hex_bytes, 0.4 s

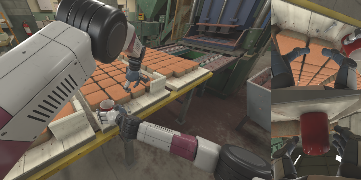R -143 440 446, -55 37 75, -80 -1 -59, 93, tips 0 -56 145, 23 55 147, 0 55 147, -23 54 147. L -20 379 560, -11 98 15, -65 5 -76, 27, tips 0 24 129, 23 -103 129, 0 -22 131, -23 -103 129. Camera 1285, 0 57 82, 100 0 0

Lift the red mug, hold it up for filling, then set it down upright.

8017FB87A8008008005E98007E37F28007C08008007C08008007C08007FA801806893823B39C8F800800800800800800800800800800800800
